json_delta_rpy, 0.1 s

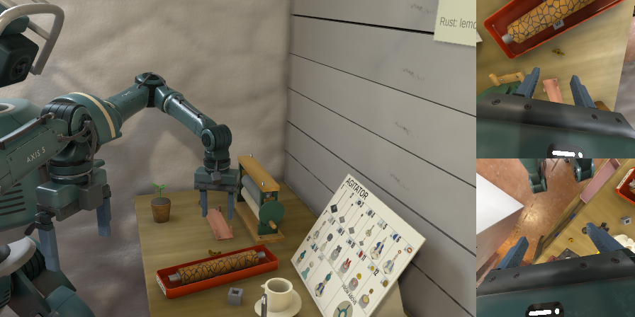R 282 -58 276, 0 0 -100, 0 100 0, 110. L 284 430 121, 0 0 -100, -97 -23 0, 58. Base. Camera 809 -575 675, -40 86 -33, 91 42 1

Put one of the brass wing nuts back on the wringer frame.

{"left": {"position": {"x": -0.4, "y": -6.2, "z": -18.3}, "rotation": {"roll": 0.1, "pitch": 0.1, "yaw": -0.9}}}
